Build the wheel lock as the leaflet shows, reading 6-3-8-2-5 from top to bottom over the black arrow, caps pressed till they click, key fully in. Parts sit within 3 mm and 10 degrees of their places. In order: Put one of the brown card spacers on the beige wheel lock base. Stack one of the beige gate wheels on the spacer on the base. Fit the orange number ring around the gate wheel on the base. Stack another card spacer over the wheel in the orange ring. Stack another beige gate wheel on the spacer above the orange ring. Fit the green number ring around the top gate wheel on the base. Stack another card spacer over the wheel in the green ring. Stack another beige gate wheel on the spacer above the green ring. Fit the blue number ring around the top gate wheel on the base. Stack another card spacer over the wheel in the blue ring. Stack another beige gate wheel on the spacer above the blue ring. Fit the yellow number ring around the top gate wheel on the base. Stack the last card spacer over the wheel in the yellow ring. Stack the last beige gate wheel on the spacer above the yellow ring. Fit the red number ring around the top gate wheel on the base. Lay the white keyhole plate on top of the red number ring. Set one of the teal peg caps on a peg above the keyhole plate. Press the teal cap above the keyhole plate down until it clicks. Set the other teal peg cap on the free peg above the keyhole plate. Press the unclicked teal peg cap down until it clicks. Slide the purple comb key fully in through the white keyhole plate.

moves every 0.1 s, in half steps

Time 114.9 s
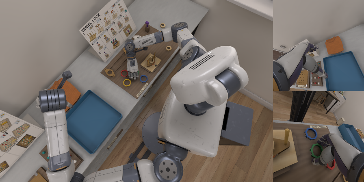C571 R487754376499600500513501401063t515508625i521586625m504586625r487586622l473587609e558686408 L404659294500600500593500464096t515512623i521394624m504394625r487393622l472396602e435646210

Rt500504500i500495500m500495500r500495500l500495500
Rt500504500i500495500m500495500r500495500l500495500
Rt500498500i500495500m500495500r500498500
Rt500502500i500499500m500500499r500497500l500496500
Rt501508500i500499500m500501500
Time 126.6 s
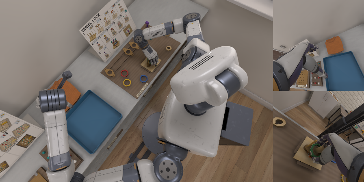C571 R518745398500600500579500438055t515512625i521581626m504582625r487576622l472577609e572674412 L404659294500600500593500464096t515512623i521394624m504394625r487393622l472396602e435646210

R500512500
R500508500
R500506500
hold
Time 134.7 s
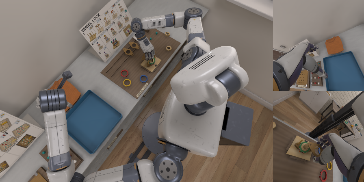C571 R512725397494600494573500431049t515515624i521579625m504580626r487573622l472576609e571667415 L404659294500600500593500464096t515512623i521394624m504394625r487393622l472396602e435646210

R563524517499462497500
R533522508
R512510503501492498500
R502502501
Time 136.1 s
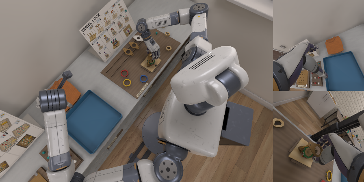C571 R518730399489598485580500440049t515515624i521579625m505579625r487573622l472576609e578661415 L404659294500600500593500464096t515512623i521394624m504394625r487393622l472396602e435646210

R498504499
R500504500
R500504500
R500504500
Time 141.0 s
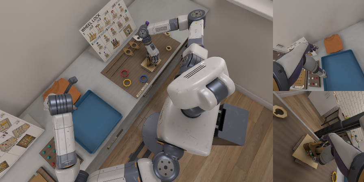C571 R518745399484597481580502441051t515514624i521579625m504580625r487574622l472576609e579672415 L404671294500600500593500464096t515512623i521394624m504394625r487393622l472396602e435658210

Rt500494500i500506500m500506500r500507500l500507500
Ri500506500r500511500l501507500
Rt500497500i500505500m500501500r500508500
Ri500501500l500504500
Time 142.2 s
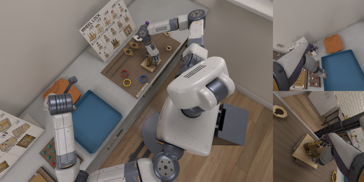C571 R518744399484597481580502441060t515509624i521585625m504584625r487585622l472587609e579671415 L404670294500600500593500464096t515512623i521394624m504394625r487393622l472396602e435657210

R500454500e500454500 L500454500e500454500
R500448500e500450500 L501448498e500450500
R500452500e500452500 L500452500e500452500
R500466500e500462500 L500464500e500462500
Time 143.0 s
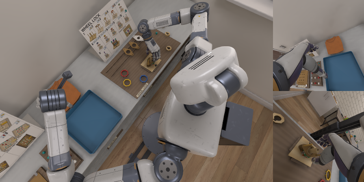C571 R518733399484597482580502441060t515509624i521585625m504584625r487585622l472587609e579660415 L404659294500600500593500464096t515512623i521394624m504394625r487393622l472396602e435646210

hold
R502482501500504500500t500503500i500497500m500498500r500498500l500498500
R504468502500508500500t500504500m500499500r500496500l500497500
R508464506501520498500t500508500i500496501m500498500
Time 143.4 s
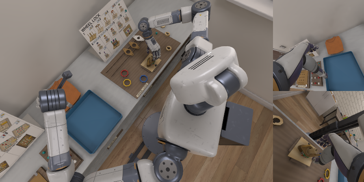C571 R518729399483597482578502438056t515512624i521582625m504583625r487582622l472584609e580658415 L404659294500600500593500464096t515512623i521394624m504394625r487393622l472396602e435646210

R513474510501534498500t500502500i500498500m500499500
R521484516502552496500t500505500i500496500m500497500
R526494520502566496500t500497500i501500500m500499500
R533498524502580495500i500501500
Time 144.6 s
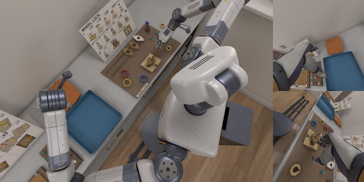C571 R539727417495599509420501439054t515513624i521581625m504581625r487581622l472584609e603619401 L404659294500600500593500464096t515512623i521394624m504394625r487393622l472396602e435646210

R547500541491620496500e585510437
R545500537490614498500e570508441
R541504536492608499500e550500452
R538518532493598501500e528500471
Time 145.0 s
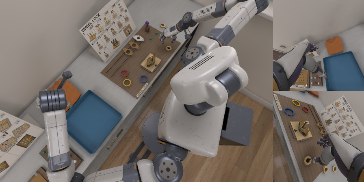C571 R548727424501600504400501509054t515513624i521581625m504581625r487581622l472584609e616620390 L404659294500600500593500464096t515512623i521394624m504394625r487393622l472396602e435646210

R534536531495588502500e507504494
R530566526495576502500
R523588521497562503500
R517588516497544501500e472546542
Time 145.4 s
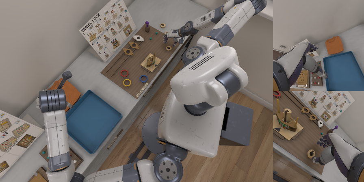C571 R554740428500600500415500553054t515513624i521581625m504581625r487581622l472584609e616624392 L404659294500600500593500464096t515512623i521394624m504394625r487393622l472396602e435646210

R510570511500528500500e469536539
R506540505500514500500e478518525
hold
hold
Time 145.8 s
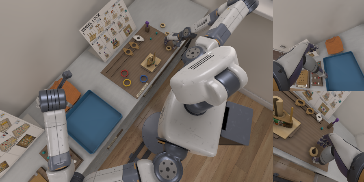C571 R555747429500600500421500561054t515513624i521581625m504581625r487581622l472584609e613629397 L404659294500600500593500464096t515512623i521394624m504394625r487393622l472396602e435646210

R500500500
hold
R499504502
R500508500
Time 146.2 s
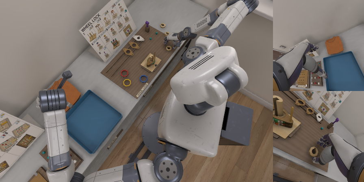C571 R555747429500600500421500561054t515513624i521581625m504581625r487581622l472584609e613629397 L404659294500600500593500464096t515512623i521394624m504394625r487393622l472396602e435646210

R498514499
R498520499
R500526500
R502528501501502498500
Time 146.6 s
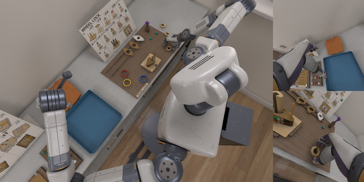C571 R555751429500600500421500561054t515513624i521581625m504581625r487581622l472584609e612632398 L404659294500600500593500464096t515512623i521394624m504394625r487393622l472396602e435646210

R500526500
R500520500
R500512500
hold
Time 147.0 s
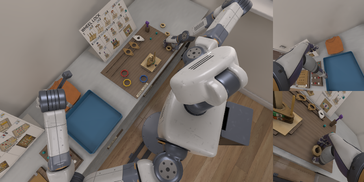C571 R555755429501600500421501561054t515513624i521581625m504581625r487581622l472584609e610634400 L404659294500600500593500464096t515512623i521394624m504394625r487393622l472396602e435646210

R500502500
hold
hold
Rt500505500i500490500m500490500r500495500l500490500
hold
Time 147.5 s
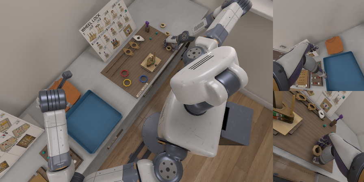C571 R555755429501600500421501561046t515515624i521576625m504576625r487579622l472578610e610635400 L404659294500600500593500464096t515512623i521394624m504394625r487393622l472396602e435646210

Rt500505500i500495500m500495500r500495499l500496500
Rt500504500i500497500m500497500r500494499l500498500
Rt500503500i500499500m500499500r500491500l500495500
Rt500506499i500496499m500498499
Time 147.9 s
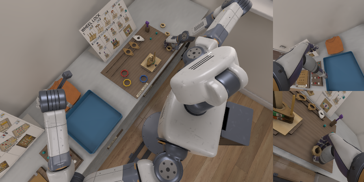C571 R555755429501600500421501561041t515517625i521573625m504573626r487570622l472572610e610635400 L404659294500600500593500464096t515512623i521394624m504394625r487393622l472396602e435646210

hold
Rt500507499i500495499m500496499r500497500l500497500
hold
hold
R500476500i500496500m500497500
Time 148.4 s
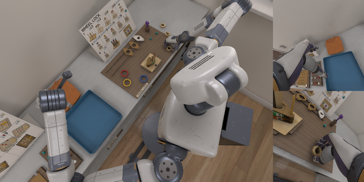C571 R555755429501600500421501561040t515517624i521572625m504572625r487566622l472568610e610635400 L404659294500600500593500464096t515512623i521394624m504394625r487393622l472396602e435646210

R498448499500496500500
R495408496500486500500
R490382489499472502500
R481372483499456502500
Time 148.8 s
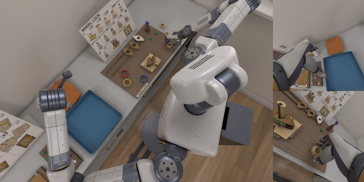C571 R554740429501600500416500555040t515517624i521572626m504572626r487566622l472568610e614624394 L404659294500600500593500464096t515512623i521394624m504394625r487393622l472396602e435646210

R477384479500440500500e558476429
R470418474500424500500e551520450
R466454469500412500500e532554482
R458482466497398501500e508574517
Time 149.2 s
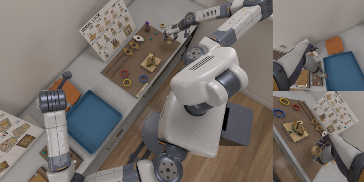C571 R549723423501600501401501513040t515517624i521572626m504572626r487566622l472568610e623624385 L404659294500600500593500464096t515512623i521394624m504394625r487393622l472396602e435646210

R455496464497390501500e480566544
R450500460498384499500
R449502457498378499500
R447500457500374500500
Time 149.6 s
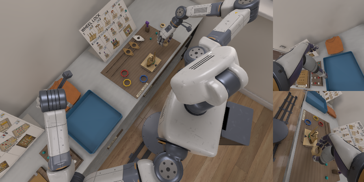C571 R540722416501600501418501443040t515517624i521572626m504572626r487566622l472568610e617634394 L404659294500600500593500464096t515512623i521394624m504394625r487393622l472396602e435646210

R447502457500372500500
R447500457500374500500
R449502457499376497500
R451502458499382497500
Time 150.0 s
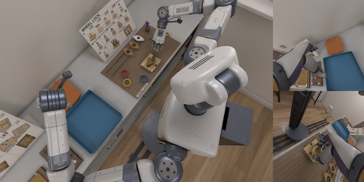C571 R531722408500600501486501401040t515517624i521572626m504572626r487566622l472568610e599641408 L404659294500600500593500464096t515512623i521394624m504394625r487393622l472396602e435646210

R453502459501388498500
R457500463500398500500
R462500468500408500500
R468506473500422500500
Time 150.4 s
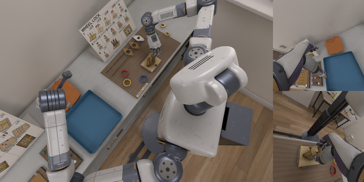C571 R522723401499600500552501415040t515517624i521572626m504572626r487566622l472568610e582647415 L404659294500600500593500464096t515512623i521394624m504394625r487393622l472396602e435646210

R473516477501436498500
R481530483501454498500
R488538488500470500500e462510507
R494528495500486500500
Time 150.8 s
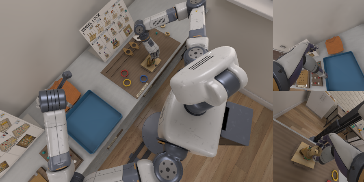C571 R519727398500600501577501437040t515517624i521572626m504572626r487566622l472568610e571651418 L404659294500600500593500464096t515512623i521394624m504394625r487393622l472396602e435646210

R496512498
hold
hold
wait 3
R502502501500498500500
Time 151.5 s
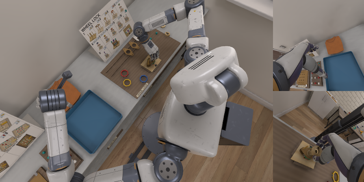C571 R518729397499600501579501438040t515517624i521572626m504572626r487566622l472568610e570651418 L404659294500600500593500464096t515512623i521394624m504394625r487393622l472396602e435646210

R502504501
R502506501
R500508500
R500508500t501507499m500497499
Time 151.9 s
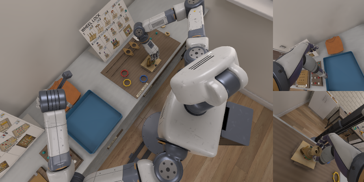C571 R518730398499600501579501439040t515517624i521572626m504572626r487566622l472568610e570651418 L404659294500600500593500464096t515512623i521394624m504394625r487393622l472396602e435646210

R500508500
R500508500
R500510500
R500514500
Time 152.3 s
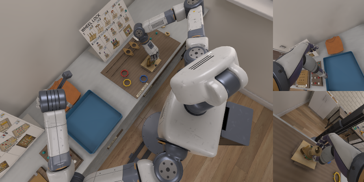C571 R518731398499600501579501439039t516518624i521572626m504572626r487566622l472568610e569652418 L404659294500600500593500464096t515512623i521394624m504394625r487393622l472396602e435646210

R500520500
R500528500
R500534500
R500534500
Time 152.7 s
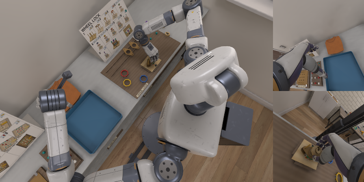C571 R518736398500600500579501439039t516517624i521572626m504572626r487566622l472568610e568653418 L404659294500600500593500464096t515512623i521394624m504394625r487393622l472396602e435646210

R500534500
R500528500
R500522500
R500514500
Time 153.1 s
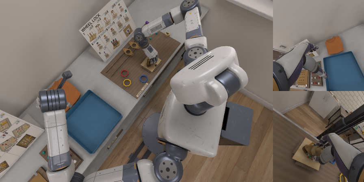C571 R518742398499600501579501439039t516517624i521572626m504572626r487566622l472568610e566655418 L404659294500600500593500464096t515512623i521394624m504394625r487393622l472396602e435646210

R500510500
hold
hold
hold
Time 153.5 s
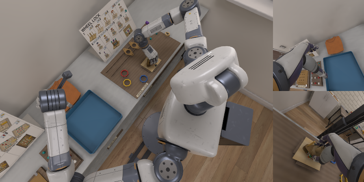C571 R518743398499600501579501439039t516517624i521572626m504572626r487566622l472568610e565655418 L404659294500600500593500464096t515512623i521394624m504394625r487393622l472396602e435646210

Rt500505499i500497499
Rt500502500i500499500m500499500
Rt500499500i500501500m500501500r500501500l500501500
Rt500497500i500503500m500504500r500504500l500504500
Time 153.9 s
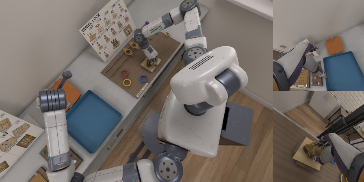C571 R518743398499600501579501439042t516516624i521573626m504573626r487566622l472569610e565655418 L404659294500600500593500464096t515512623i521394624m504394625r487393622l472396602e435646210

Rt500495500i500505500m500505500r500506500l500506500
Rt500486500i500516500m500516500r500522500l499521499
Rt500490500i500514500m500513500l500517500
Rt500495500l501511499
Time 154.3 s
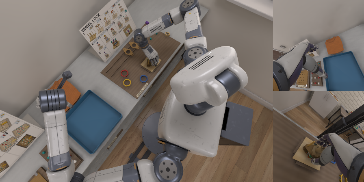C571 R518743398499600501579501439068t515505624i521587626m504587626r487587622l471589609e565655418 L404659294500600500593500464096t515512623i521394624m504394625r487393622l472396602e435646210

hold
Rl501501499
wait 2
R500494500
R501474498
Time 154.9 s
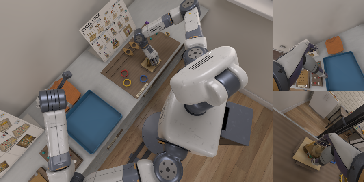C571 R518743398499600501579501439068t515505624i521589626m504588626r487589622l473587610e566655418 L404659294500600500593500464096t515512623i521394624m504394625r487393622l472396602e435646210

R499446497500504500500
R495410487500518500500
R486384472500538500500
R480382452500562500500
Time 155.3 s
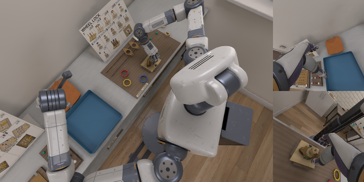C571 R517728395499600501572501431068t515505624i521589626m504588626r487589622l473587610e571651418 L404659294500600500593500464096t515512623i521394624m504394625r487393622l472396602e435646210

R473402438500582500500
R465462425498598499500
R462524419498608499500
R461582415497612501500
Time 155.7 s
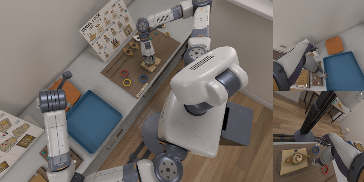C571 R511719382500600501522501403068t515505624i521589625m504588626r487589622l473587610e578648416 L404659294500600500593500464096t515512623i521394624m504394625r487393622l472396602e435646210

R462608417497612501500
R464616423499604502500
R469610432499592502500
R476588446498568504500e473520506
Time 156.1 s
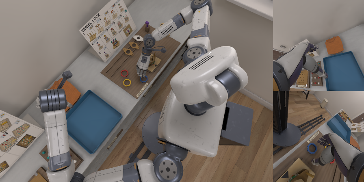C571 R505739368502600501457502410068t515505624i521589625m504588626r487589622l473587610e578651416 L404659294500600500593500464096t515512623i521394624m504394625r487393622l472396602e435646210

R485562460498548505500e479516504
R489532480498526504500
R498514490
hold
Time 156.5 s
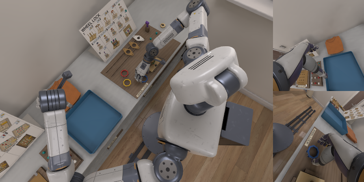C571 R502747363501600500438500421068t515505624i521589625m504588626r487589622l473587610e575654417 L404659294500600500593500464096t515512623i521394624m504394625r487393622l472396602e435646210

hold
hold
R502504501
R503510499502498501500
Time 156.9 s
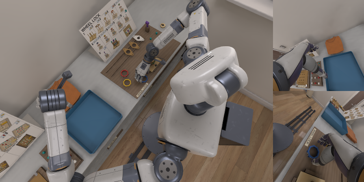C571 R503747363500600500439500421068t515505624i521589625m504588626r487589622l473587610e575654417 L404659294500600500593500464096t515512623i521394624m504394625r487393622l472396602e435646210

R503518499
R501524498
R500528500
R500528500499498502500
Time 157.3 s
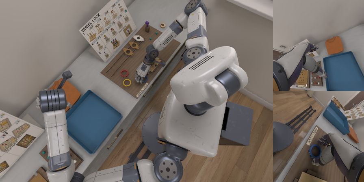C571 R503752363500600500439500421068t515505624i521589625m504588626r487589622l473587610e573655417 L404659294500600500593500464096t515512623i521394624m504394625r487393622l472396602e435646210

R500522500
R500516500
R500508500
hold
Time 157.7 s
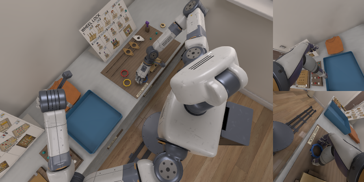C571 R503754363499600500440500420068t515505624i521589625m504588626r487589622l473587610e572657417 L404659294500600500593500464096t515512623i521394624m504394625r487393622l472396602e435646210

hold
hold
Rt500505500i500490500m500495500r500490500l499499499
Rl499499499
Rt500505500i500496500m500495500r500495500l499500499
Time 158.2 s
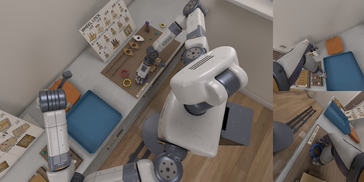C571 R503754363499600500440500420058t516509624i521580626m504584626r487580622l473583611e572657417 L404659294500600500593500464096t515512623i521394624m504394625r487393622l472396602e435646210

Rt499504500i500497500m500495500r500498500l499503498
Rt500501500i500499500m500499500r500496500l499499498
Rt500505500i500496500l499496498
Rt501507499i500496499m500500499
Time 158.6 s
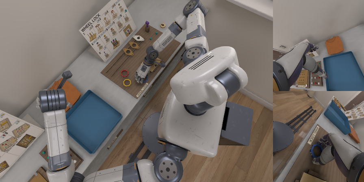C571 R503754363499600500440500420056t515511624i521580626m504582626r487577622l473579609e572657417 L404659294500600500593500464096t515512623i521394624m504394625r487393622l472396602e435646210

Rt501508499i500495499m500498499r500498500l500497499
Ri500494500r500498500l500498500
Rt500507500i500493500m500497500
hold
